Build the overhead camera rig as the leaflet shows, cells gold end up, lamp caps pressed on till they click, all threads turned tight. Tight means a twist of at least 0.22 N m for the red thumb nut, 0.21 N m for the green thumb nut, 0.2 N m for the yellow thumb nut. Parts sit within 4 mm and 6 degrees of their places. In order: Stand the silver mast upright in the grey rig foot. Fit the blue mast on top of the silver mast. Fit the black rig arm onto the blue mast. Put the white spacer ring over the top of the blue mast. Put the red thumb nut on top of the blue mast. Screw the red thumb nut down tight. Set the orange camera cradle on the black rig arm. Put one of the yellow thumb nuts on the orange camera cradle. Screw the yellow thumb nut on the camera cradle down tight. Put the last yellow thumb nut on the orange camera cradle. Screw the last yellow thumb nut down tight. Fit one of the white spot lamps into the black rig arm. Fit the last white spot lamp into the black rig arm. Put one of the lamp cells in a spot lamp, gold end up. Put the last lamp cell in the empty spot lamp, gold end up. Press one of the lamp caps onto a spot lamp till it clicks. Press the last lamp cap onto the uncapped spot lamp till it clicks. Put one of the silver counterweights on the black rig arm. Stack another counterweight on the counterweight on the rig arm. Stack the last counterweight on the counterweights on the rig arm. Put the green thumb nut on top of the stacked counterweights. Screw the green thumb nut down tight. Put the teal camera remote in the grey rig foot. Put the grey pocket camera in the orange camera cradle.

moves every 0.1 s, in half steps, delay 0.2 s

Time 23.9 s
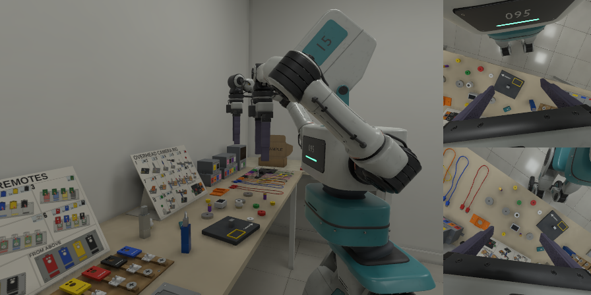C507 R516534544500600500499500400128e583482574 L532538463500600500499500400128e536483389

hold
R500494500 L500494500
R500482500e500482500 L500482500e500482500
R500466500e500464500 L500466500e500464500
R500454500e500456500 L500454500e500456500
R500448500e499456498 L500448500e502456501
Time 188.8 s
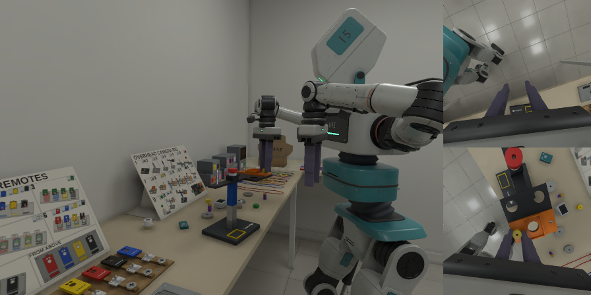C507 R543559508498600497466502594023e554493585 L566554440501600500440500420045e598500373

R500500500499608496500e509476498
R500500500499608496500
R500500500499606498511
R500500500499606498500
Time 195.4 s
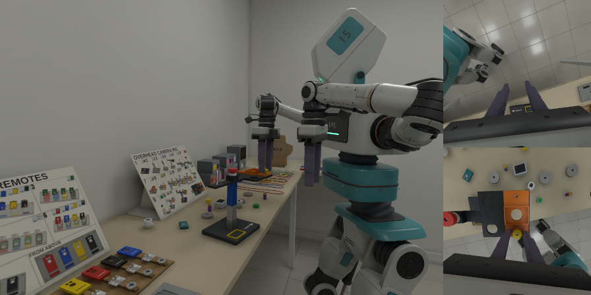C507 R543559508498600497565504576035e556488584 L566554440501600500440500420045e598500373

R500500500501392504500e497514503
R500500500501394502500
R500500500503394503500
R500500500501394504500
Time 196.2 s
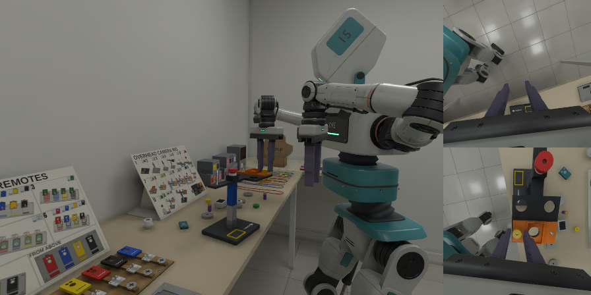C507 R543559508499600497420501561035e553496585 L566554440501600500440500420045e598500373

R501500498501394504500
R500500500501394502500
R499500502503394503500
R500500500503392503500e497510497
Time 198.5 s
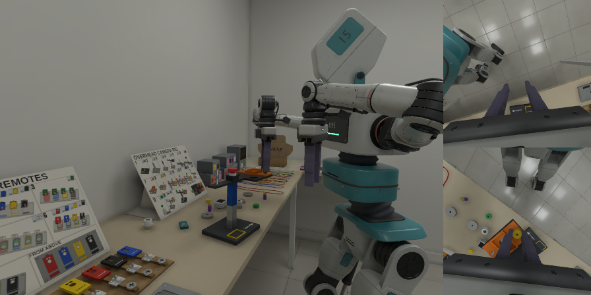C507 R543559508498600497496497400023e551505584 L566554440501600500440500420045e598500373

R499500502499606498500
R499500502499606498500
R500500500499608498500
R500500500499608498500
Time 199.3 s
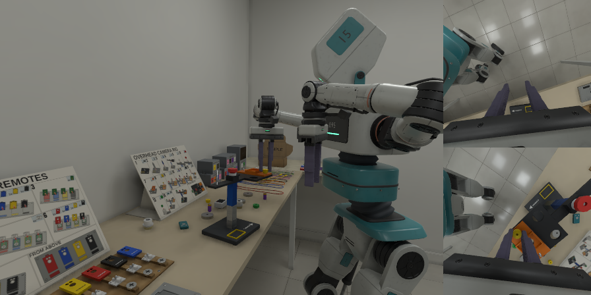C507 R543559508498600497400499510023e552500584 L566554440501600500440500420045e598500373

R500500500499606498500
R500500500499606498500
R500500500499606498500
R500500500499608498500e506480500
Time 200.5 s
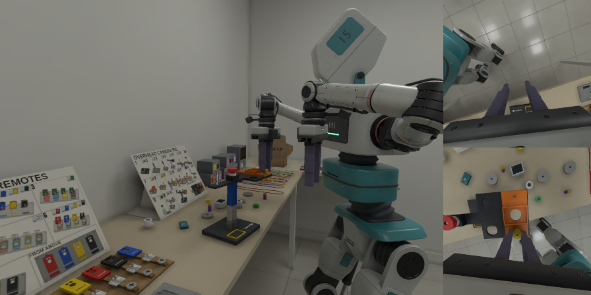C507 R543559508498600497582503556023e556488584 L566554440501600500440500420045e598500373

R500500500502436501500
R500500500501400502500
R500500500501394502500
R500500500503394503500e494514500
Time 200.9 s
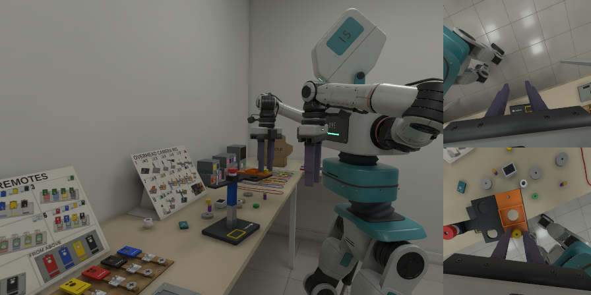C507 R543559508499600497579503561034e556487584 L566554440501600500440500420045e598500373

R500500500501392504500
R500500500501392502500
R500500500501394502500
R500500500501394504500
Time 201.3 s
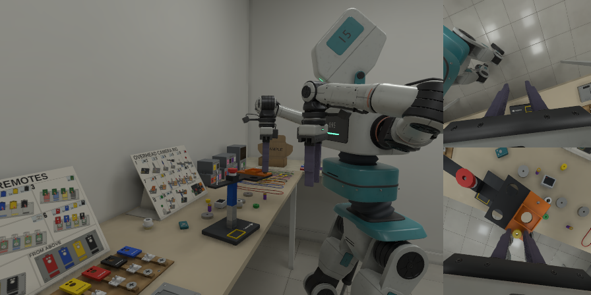C507 R543559508498600497509503600034e555491585 L566554440501600500440500420045e598500373

R500500500501394504500
R500500500503394503500e496510499
R498500499503392503500
R500500500501392502500
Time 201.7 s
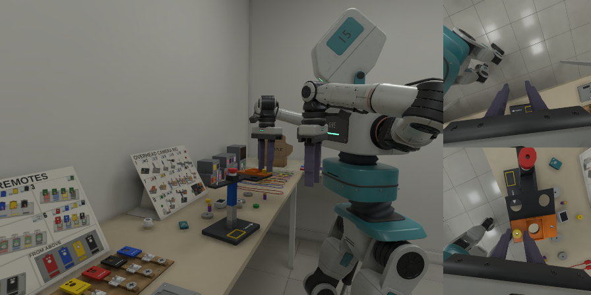C507 R543559508498600497427501568034e553496585 L566554440501600500440500420045e598500373

R500500500501394502500
R500500500501394504500
R500500500501394504500
R500500500501394502500e498508499
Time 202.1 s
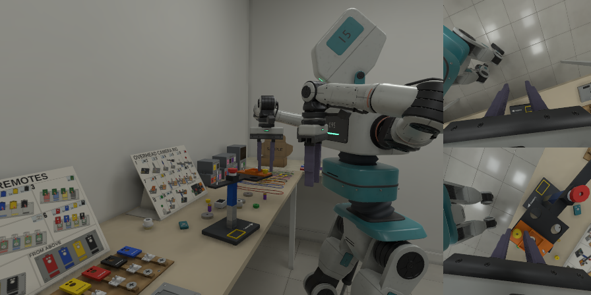C507 R543559508499600497400499504034e552499584 L566554440501600500440500420045e598500373

R500500500503394503500
R500500500503392503500
R500500500501392502500
R500500500501394502500
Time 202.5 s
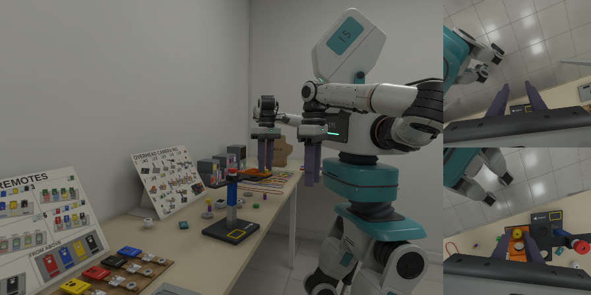C507 R543559508498600497429497430034e552502584 L566554440501600500440500420045e598500373

R500500500503394505466
R500500500503394505500
R500500500501408502500
R500500500500484500500e501496498
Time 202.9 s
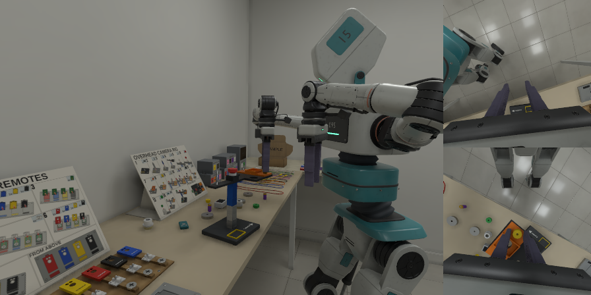C507 R543559508498600497502497400034e551505584 L566554440501600500440500420045e598500373

R500500500499564498500
R500500500499600498500
R500500500499606498500
R500500500497606497500
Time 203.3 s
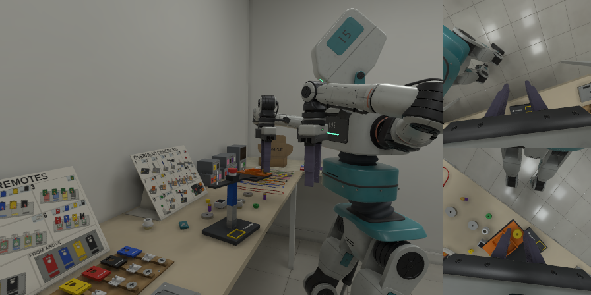C507 R543559508498600497496497400034e551505584 L566554440501600500440500420045e598500373

R500500500497606495500e504482501
R500500500497606495500
R500500500499608498500
R500500500499608498500
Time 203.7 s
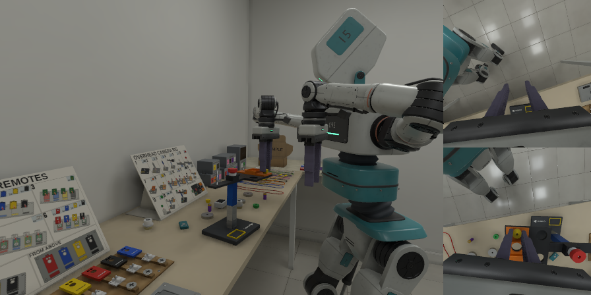C507 R543559508499600497425497434022e551502584 L566554440500600500440500420045e598500373

R500500500499606498500
R500500500499606498500
R500500500499606498500
R500500500499608498500e506480502
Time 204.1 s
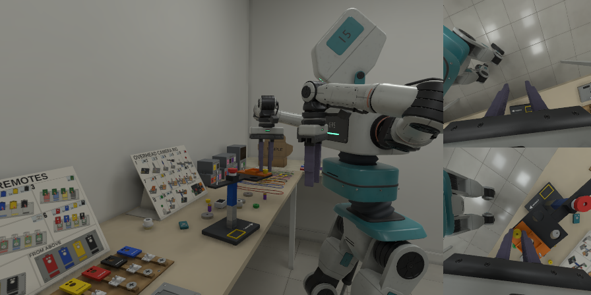C507 R543559508498600497402499520022e552499584 L566554440501600500440500420045e598500373

R499500502499608498500
R499500502499606498500
R500500500499606498500
R500500500499608498500
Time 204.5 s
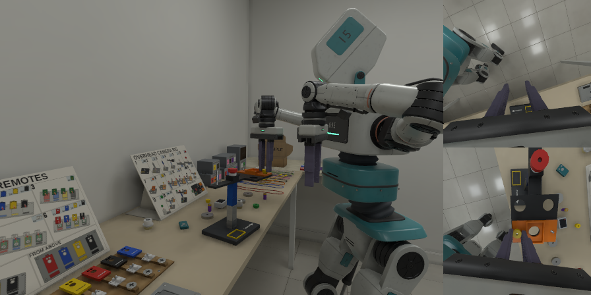C507 R543559508498600497439501579022e553496585 L566554440501600500440500420045e598500373

R500500500499608496500e507476498
R500500500499606496500
R500500500499606498500
R500500500499606498500
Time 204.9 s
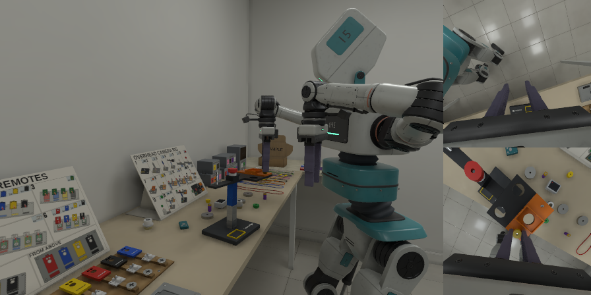C507 R543559508499600497516504599022e554492585 L566554440501600500440500420045e598500373

R499500502499606496512
R500500500499608496500
R502500501499600496500
R500500500501562498500
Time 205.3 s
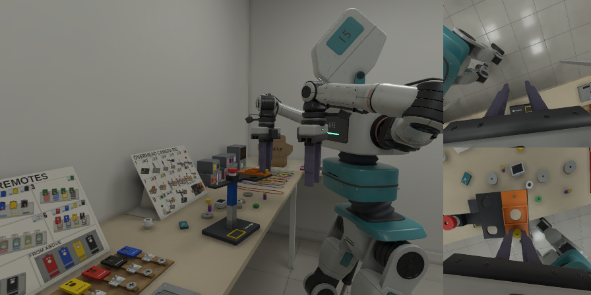C507 R543559508498600497583503556022e556488585 L566554440501600500440500420045e598500373

hold
R500500500500502500500
hold
hold
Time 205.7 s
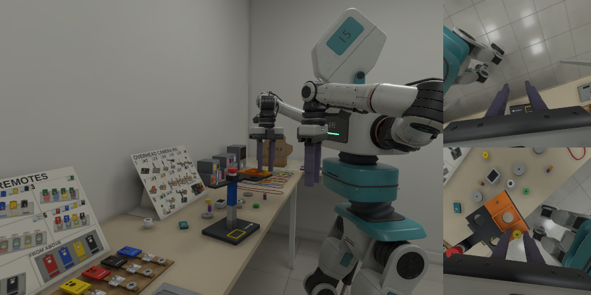C507 R543559508498600497598502522034e557486584 L566554440501600500440500420045e598500373

hold
R500500500500454500500
R500500500501410502500e495514503
R500500500501396502500
R500500500501394504500
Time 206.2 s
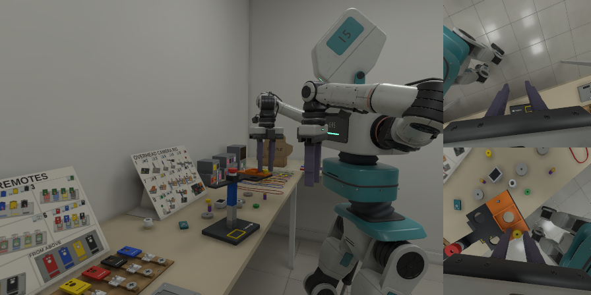C507 R543559508499600497594502535034e556487584 L566554440501600500440500420045e598500373

R500500500501392504500
R500500500503392503500
R500500500503394503500
R500500500501394502500e496512501
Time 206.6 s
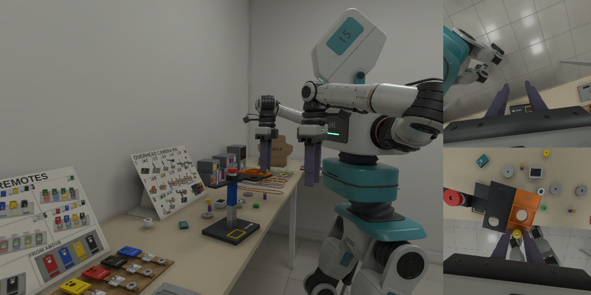C507 R543559508498600497539504592034e555491585 L566554440501600500440500420045e598500373

R500500500501394504500
R500500500501394504500
R500500500501392502500
R498500499501392502500
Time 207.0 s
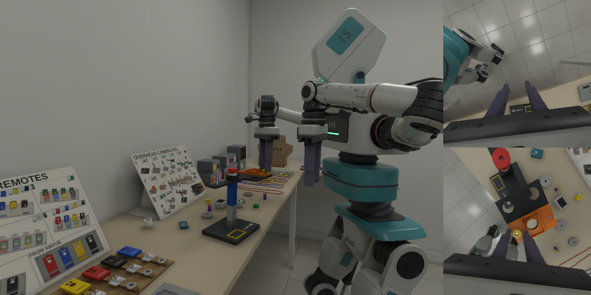C507 R543559508498600497460502592034e554494585 L566554440500600500440500420045e598499373

R500500500501394502500
R502500501503394503500
R500500500503394505500e498508499
R500502500501394502500
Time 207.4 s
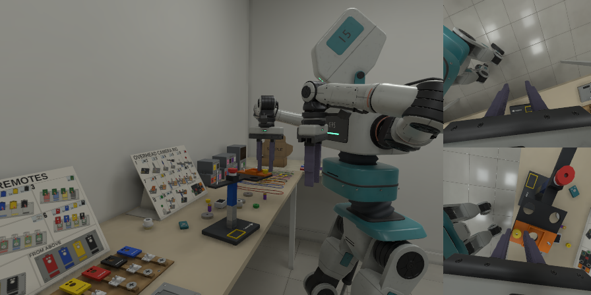C507 R543559508499600497406500534034e552499585 L566554440501600500440500420045e598500373

R500500500501394502500
R500500500501392502500
R500500500501392502500
R500500500501394502500
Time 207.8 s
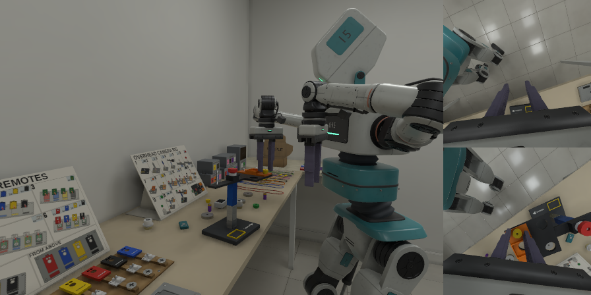C507 R543559508498600497411497455034e552502584 L566554440501600500440500420045e598500373

R500500500503394505500e498508499
R500500500503394505466
R500500500501394502500
R500500500501400502500
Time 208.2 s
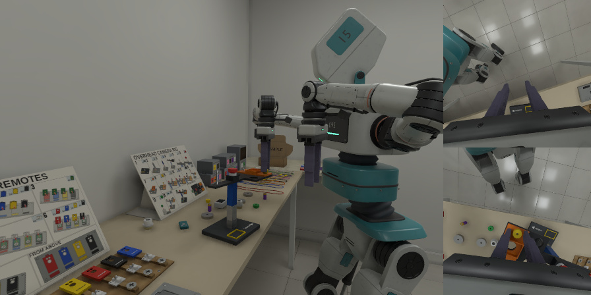C507 R543559508498600497472496404034e551505584 L566554440501600500440500420045e598500373

R500500500501438502500
hold
hold
R500500500500500500500
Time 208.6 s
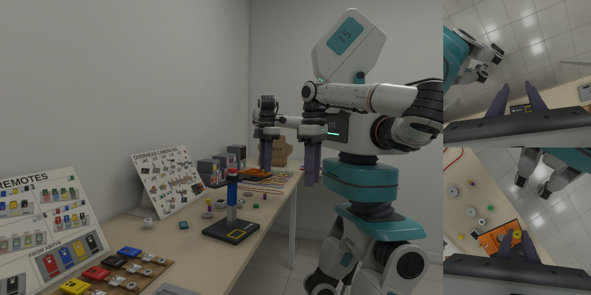C507 R543559508498600497538497407024e551507584 L566554440501600500440500420045e598500373

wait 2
R500500500501546498500
R500500500499590498500e503484503
R500500500499604498500
R499500502499606498500
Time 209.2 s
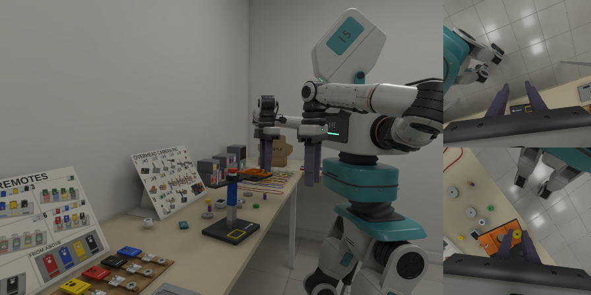C507 R543559508499600497526497403024e551507583 L566554440501600500440500420045e598500373

R499500502499608496500
R499500502499608496500
R500502500499606496500
R500502500499606496500e504480501
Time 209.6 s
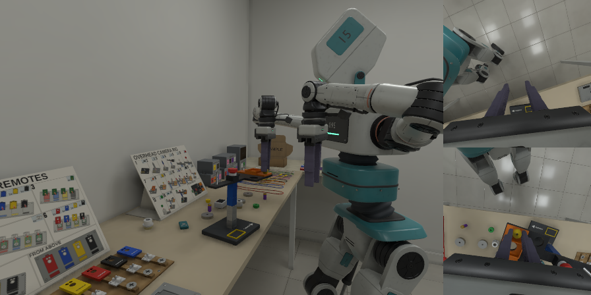C507 R543559508498600496448496415024e551504584 L566554440501600500440500420045e598500373

R500500500499608496500
R500500500499608496500
R502502501499606496500
R502502501499606496500
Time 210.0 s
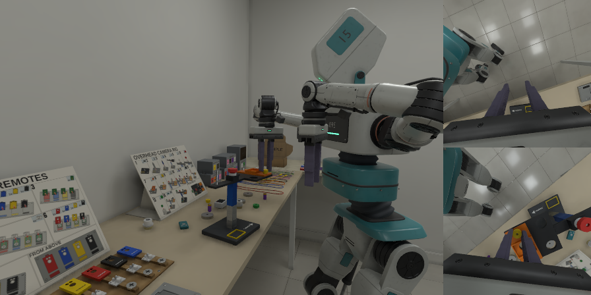C507 R543559508498600497401498490024e552499585 L566554440501600500440500420045e598500373

R500500500499606496500
R500500500497606495500
R500500500497608497500e506480500
R500500500499608498500
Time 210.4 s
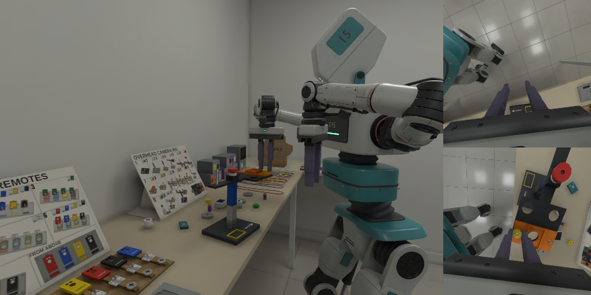C507 R543559508498600497418500557024e553497584 L566554440501600500440500420045e598500373

R500500500499606496500
R500500500499606496500
R500500500499608498500
R499500502499608498500e509476498
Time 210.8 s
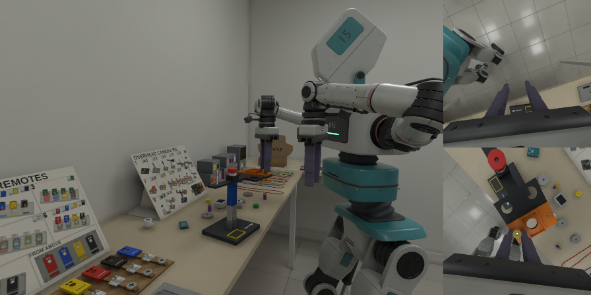C507 R543559508499600497485503599024e554494585 L566554440501600500440500420045e598500373

R499500502499606498500
R499500502499606496500
R500500500499608496500
R500500500499602498500
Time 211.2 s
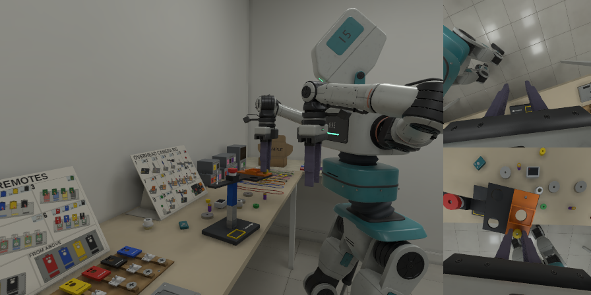C507 R543559508498600497561504579024e555489585 L566554440501600500440500420045e598500373

R500500500501564498500
R499500502500524500500
R498500501
R498500501500504500500
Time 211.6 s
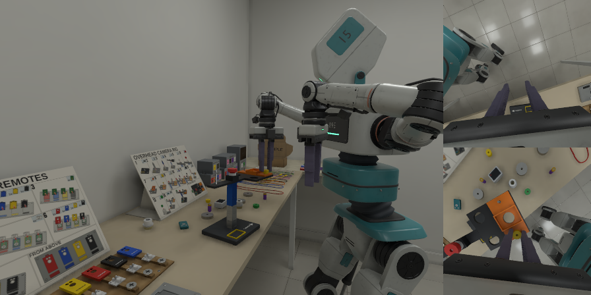C507 R543559508498600497597502525023e557486584 L566554440500600500440500420045e598500373

hold
R498500499500504500511
hold
hold
hold
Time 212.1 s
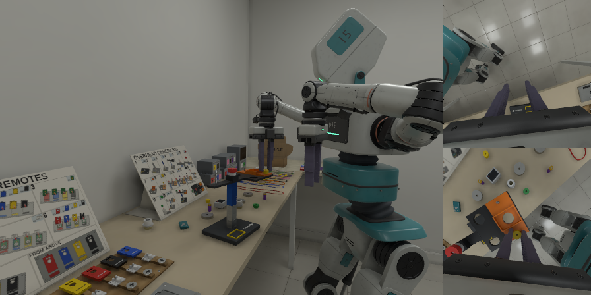C507 R543559508499600497597502523022e557486584 L566554440501600500440500420045e598500373

hold
hold
R502498501
R502480501
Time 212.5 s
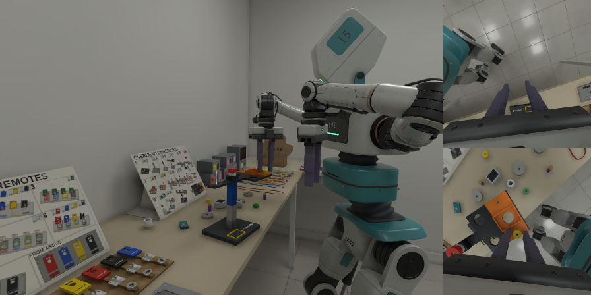C507 R543559508499600497598502522033e557486584 L566554440501600500440500420045e598500373

R498462501500498500512
R483462514500490500500
R471474527500480500500
R460488536500460500500
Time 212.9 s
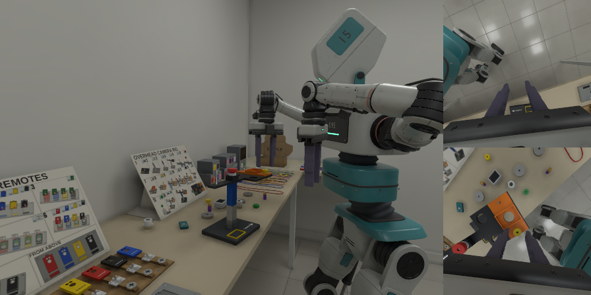C507 R542553508498600497597502523045e558484584 L566554440501600500440500420045e598500373

R454498542502442501500
R453506544502436501500
R454510542502434501500
R454510540500432500500e501516517
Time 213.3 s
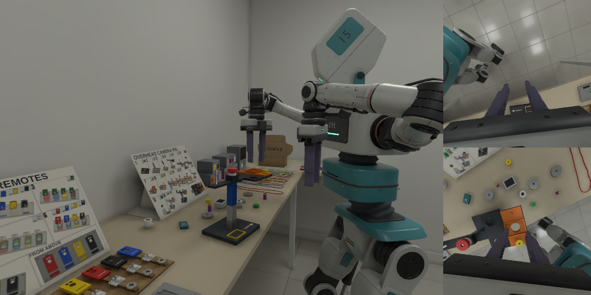C507 R533551517500600497584502554045e558487589 L566554440501600500440500420045e598500373

R454512540500432500500e502514515
R456512541501432502500e498524514
R456514541501434502500e498522512
R454514540501434502500
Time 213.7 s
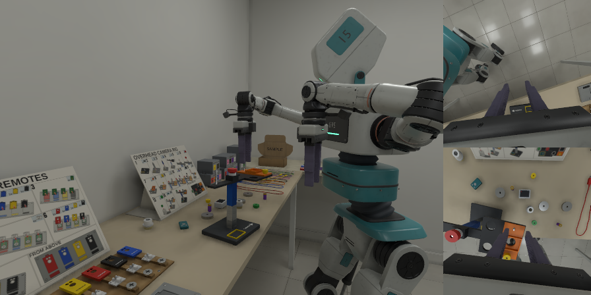C507 R523554526502600497546502589045e558492593 L566554440500600500440500420045e598500373

R457514539502432501500
R457512539500432500500
R454514540499432502500
R454514540501432502500
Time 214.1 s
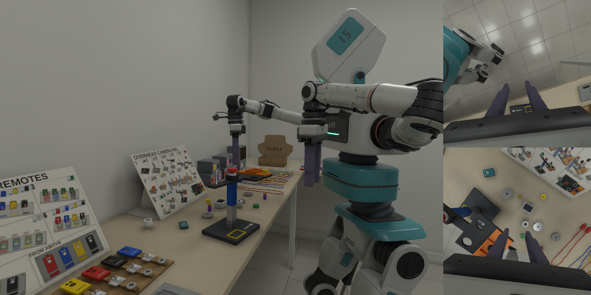C507 R514557535502600499497501600045e558497595 L566554440501600500440500420045e598500373

R456512541501434502500
R455512539499434502500
R454514540499432502500
R455516539499432502500
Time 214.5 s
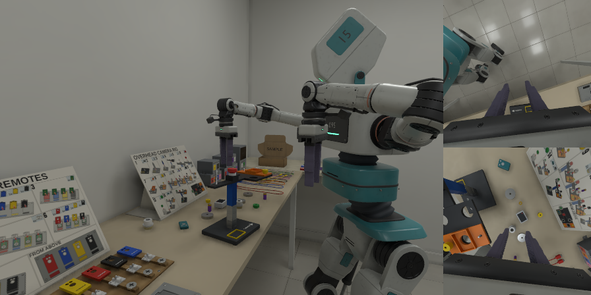C507 R504559544502600500449501586045e557500596 L566554440501600500440500420045e598500373

R457516539501432502500
R457518539501432502500
R454520540499434502500
R452526540499434502500
